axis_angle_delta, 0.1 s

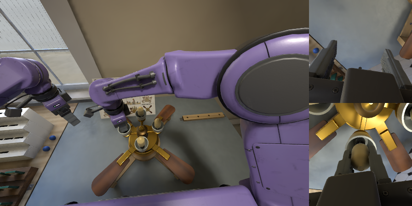R 378 117 257, 0 -1 -100, -93 -37 0, 30. L 410 330 310, 0 0 -100, -70 -72 0, 81. Base. Camera 129 -7 677, 66 -6 -75, -9 -100 0

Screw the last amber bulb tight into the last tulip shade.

right position: -0.1 0.0 0.0; rotation: -0.01 0.00 1.00 3.0; gripper: 4.4
left position: 0.0 0.0 0.0
base: 0.0 0.0 0.0
